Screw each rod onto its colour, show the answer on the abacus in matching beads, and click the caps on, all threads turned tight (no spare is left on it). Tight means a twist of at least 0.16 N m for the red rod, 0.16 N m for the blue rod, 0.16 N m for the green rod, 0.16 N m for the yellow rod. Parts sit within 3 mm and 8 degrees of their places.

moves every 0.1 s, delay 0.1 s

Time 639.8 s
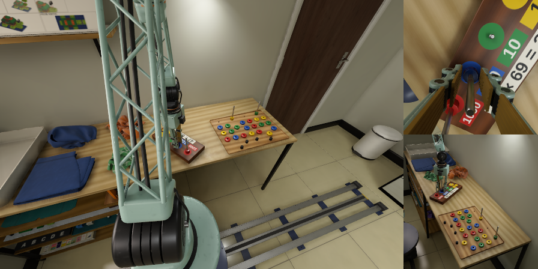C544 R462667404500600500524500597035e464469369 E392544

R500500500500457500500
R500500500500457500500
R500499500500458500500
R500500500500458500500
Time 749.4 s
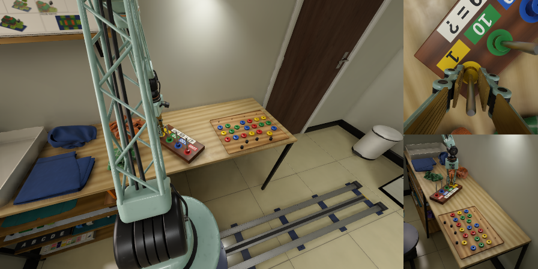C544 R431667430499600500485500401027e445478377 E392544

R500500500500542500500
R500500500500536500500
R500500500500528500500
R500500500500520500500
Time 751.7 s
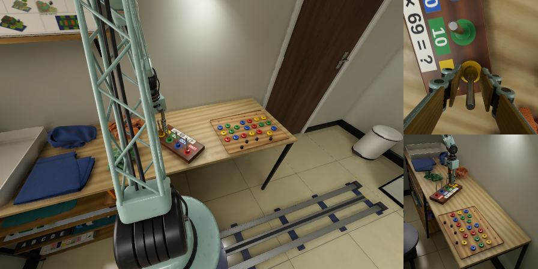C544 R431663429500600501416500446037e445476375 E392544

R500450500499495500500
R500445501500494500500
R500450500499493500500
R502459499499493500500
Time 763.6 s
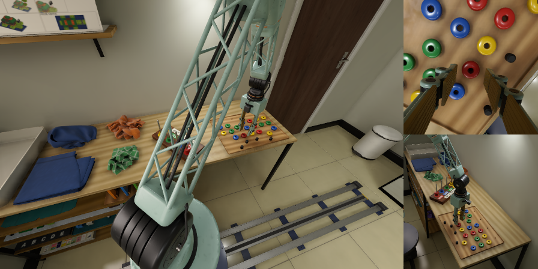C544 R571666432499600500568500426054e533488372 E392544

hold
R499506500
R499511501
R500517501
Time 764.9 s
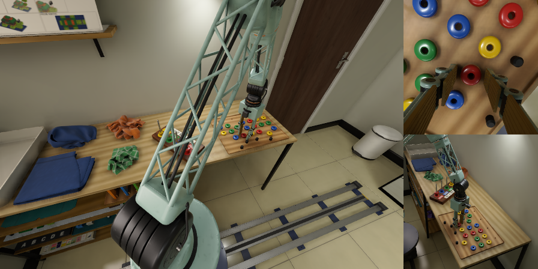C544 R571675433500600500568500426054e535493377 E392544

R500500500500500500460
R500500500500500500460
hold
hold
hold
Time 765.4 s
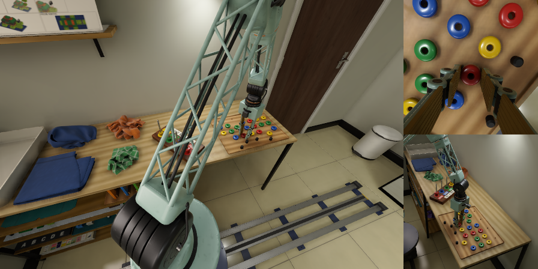C544 R571675433500600500568500426039e535493377 E392544

R500494500
R499487500
R497475498500499500500
R492467496500497500500
R479460491499494501500
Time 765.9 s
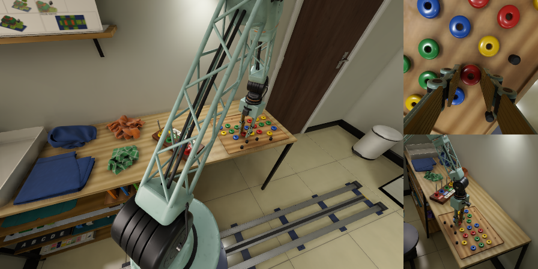C544 R571670432501600500568500427039e533489374 E392544

R466460486499490501500
R458464482499486500500
R453469479499484501500
R450474479498483501500
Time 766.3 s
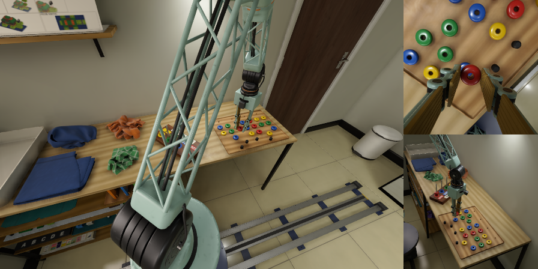C544 R558653427501600501578500437039e521475364 E392544

R449477478498483502500
R448480478498483502500
R448482477498483502500
R446484477498483502500
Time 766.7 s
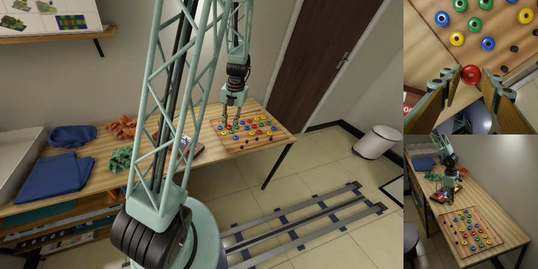C544 R537643418502600501591499458039e506464353 E392544

R446485476498483502500
R445486476499482502500
R446488476499482503500
R446490477498483503500
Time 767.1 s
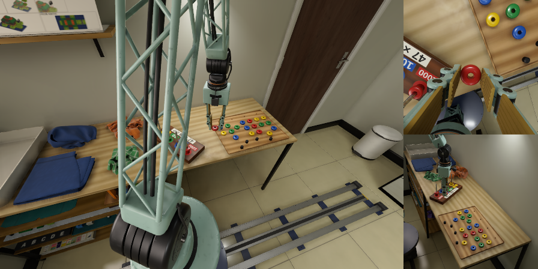C544 R515636408503600501598498482039e492456342 E392544

R445492476498483503500
R447494477498483502500
R452496479499483502500
R460500483499484503500
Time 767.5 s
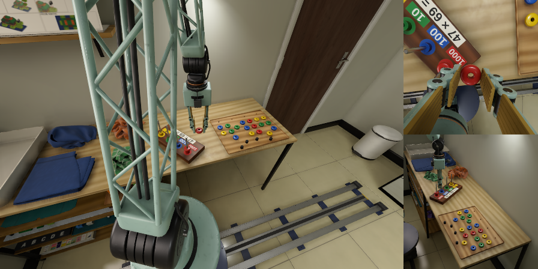C544 R492633398503600501600497507039e480450333 E392544

R469503487499485503500
R479505491499489503500
R488505495499493502500
R495503498499497502500
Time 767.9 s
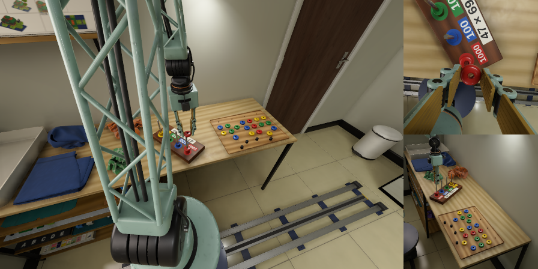C544 R479633392502600501596498527039e474449329 E392544

hold
hold
hold
R500504500
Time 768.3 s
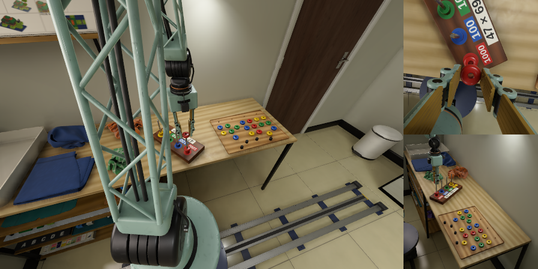C544 R477634392500600500595500530039e474449330 E392544

R499508500
R499512501
R500515501
R500522500
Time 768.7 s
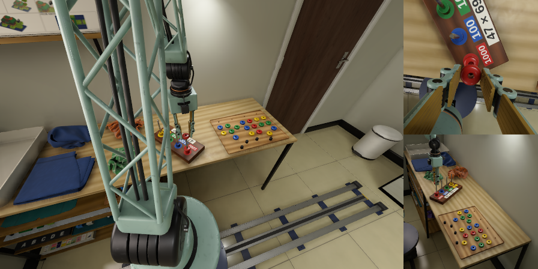C544 R477637392500600500595500530039e474450333 E392544

R500529500
R500532500
R500531500
R500526500
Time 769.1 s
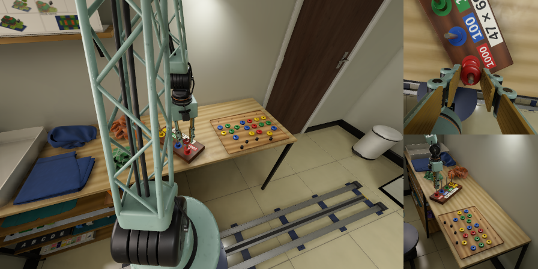C544 R477648392500600499595500530039e475455345 E392544

R500521499
R500513499
R500508500501499500511
R500503500
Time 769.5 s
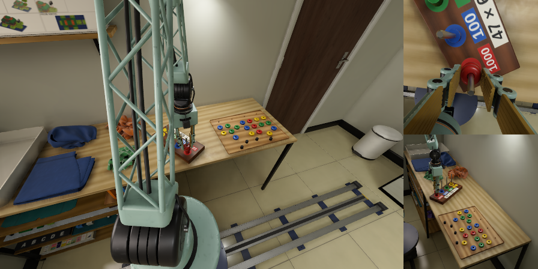C544 R477657392500600500595500530039e475461355 E392544

R500501500500500500500
hold
hold
hold
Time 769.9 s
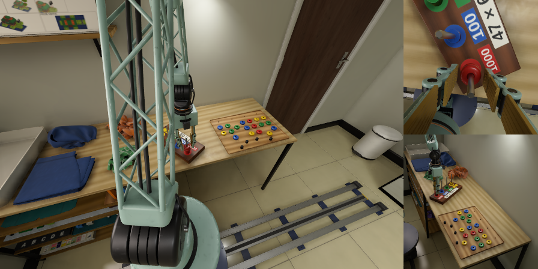C544 R477658392500600500595500530050e475461356 E392544

R500494500
R500486500500500500504
R500473500500501500500
R500462500500503500500
R500456500500505500500
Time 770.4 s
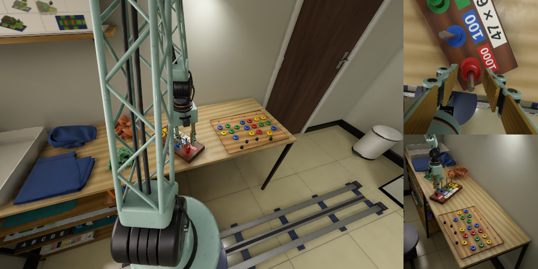C544 R477652392500600500595500530053e475458349 E392544

R501458501499506500500
R508466505499507500500
R517475510499508500500
R531485517499508500500
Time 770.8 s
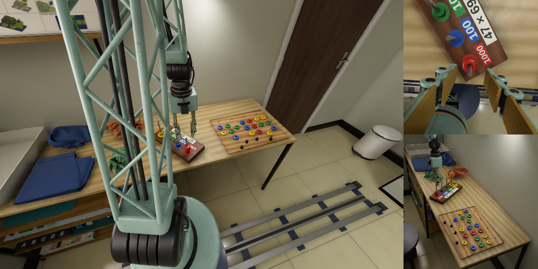C544 R479635393500600501598500522054e475450331 E392544

R544492524499508500500
R553498529500508500500
R556502531500509499500
R556505531500509498500
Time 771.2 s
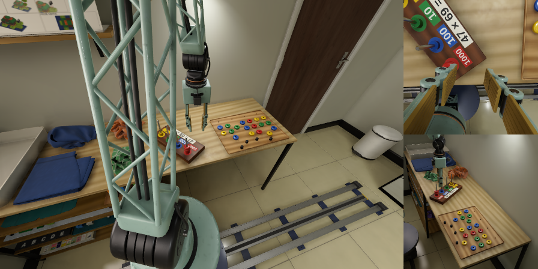C544 R495630402498600500599502510054e482451333 E392544

R555507531500508497500
R556509531501508497500
R556510530501508497500
R556512530501508498500
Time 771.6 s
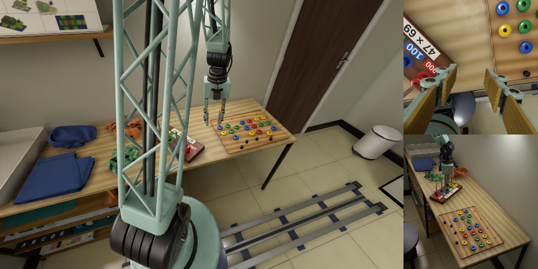C544 R518633414498600499600502498054e495457344 E392544

R555513530501508498500
R555514531501509497500
R554515530501509497500
R554517530501508497500
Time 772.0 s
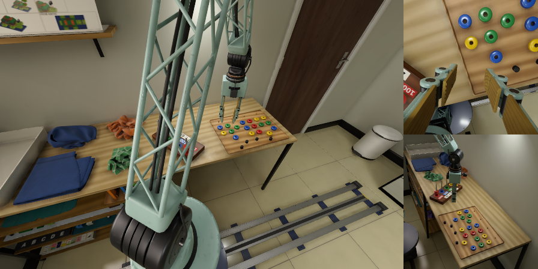C544 R540637427498600499599502486054e508466356 E392544

R555518529501508498500
R554520530502508498500
R554521529502508497500
R553524529502508497500
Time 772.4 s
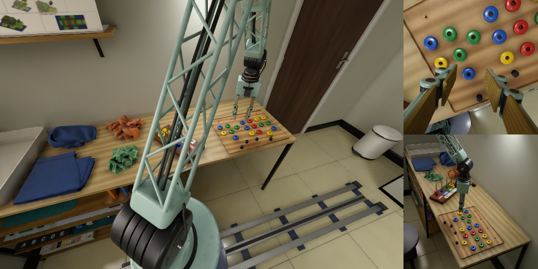C544 R563644439498600498597502474054e522478366 E392544

R551526528501509498500
R548529527502508498500
R543531524502508498500
R534529519502507497500
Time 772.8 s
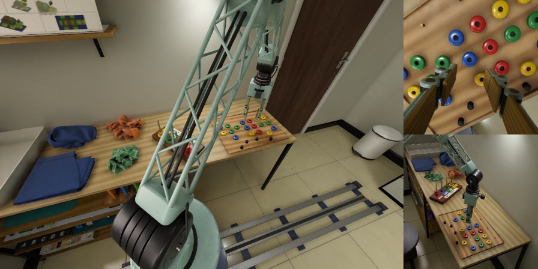C544 R584654451498600498593501463054e536493376 E392544

R525527513502506497500
R514520508502504498500
R508515504
R503508502501501498500
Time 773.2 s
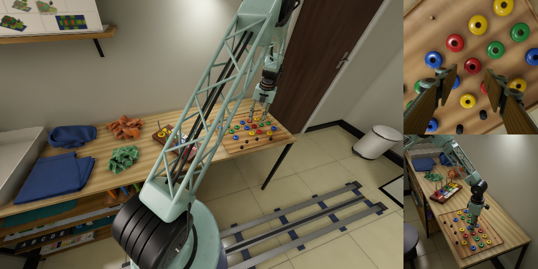C544 R595664457498600499589501455054e544504383 E392544

hold
hold
hold
R499506500
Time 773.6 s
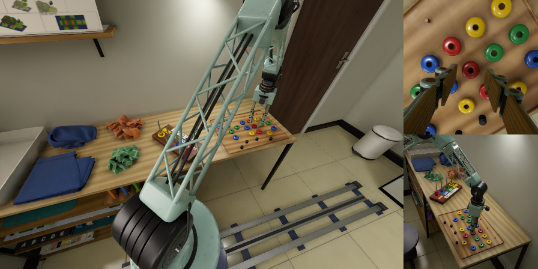C544 R596666457500600500589500454054e545505383 E392544

R500512500
R500518500
R500519500
R500515500
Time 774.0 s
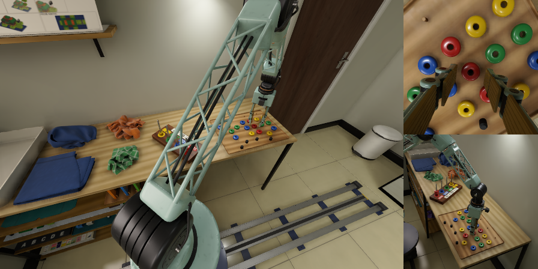C544 R596670457500600500589500454054e545508385 E392544

R500510500
R500504500
hold
hold
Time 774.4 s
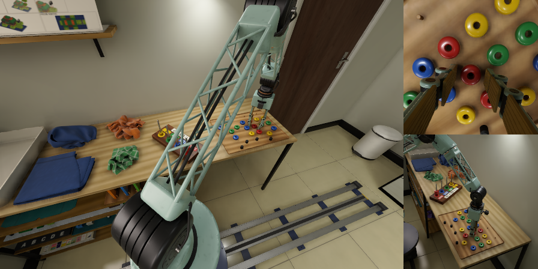C544 R596675457500600500589500454054e546510386 E392544

R500500500500500500460
R500500500500500500460
R500500500500500500460
R500500500500500500460
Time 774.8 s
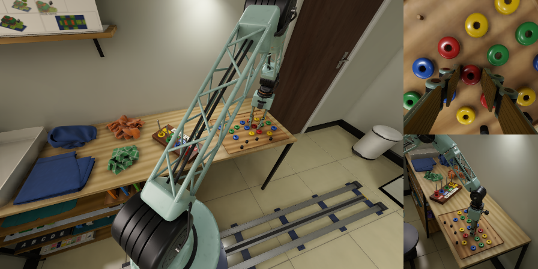C544 R596675457500600500589500454039e546510386 E392544

R500500500500500500490
R500500500500500500490
R500500500500500500490
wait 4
R500494500
R499486500
R495477497
R488471493500498500500
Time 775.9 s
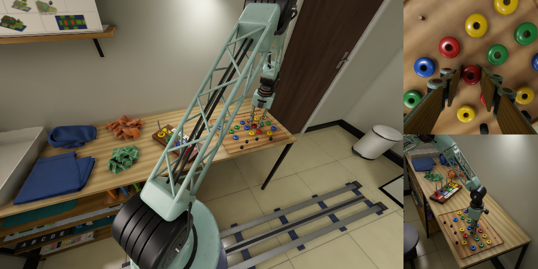C544 R595672457500600500589500454039e546508385 E392544

R474467486500496500500
R462466479499494501500
R454468475499493501500
R451470473498491501500
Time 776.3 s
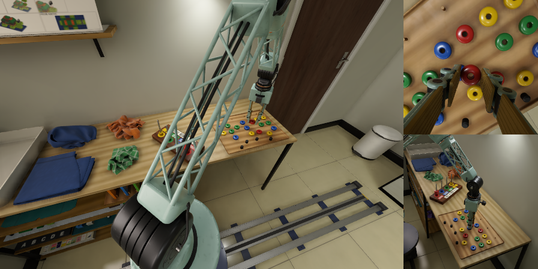C544 R586660452501600501591500459039e537495378 E392544

R449472472498490501500
R449474471498490502500
R448476471498490502500
R448477471497490502500
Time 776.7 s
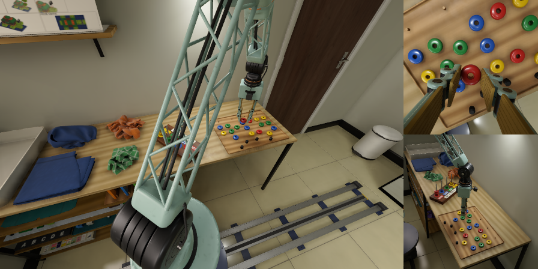C544 R565647440502600502596499471039e523478367 E392544

R447478471497490502500
R447479471498490502500
R447481470498490502500
R446482470498490502500
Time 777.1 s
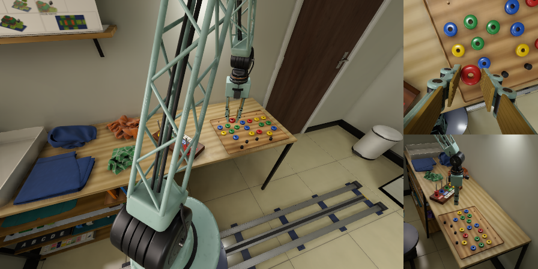C544 R543638428502600502599498486039e508466355 E392544

R446483470498490503500
R445484470498491503500
R445487470498490502500
R445489470498490502500
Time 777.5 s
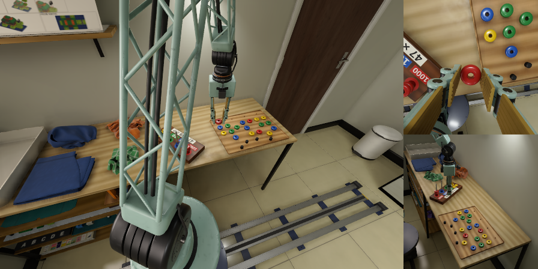C544 R520631416502600502600498500039e494456342 E392544

R445491470498490502500
R445494469498490503500
R446499471498490503500
R450504473498490503500
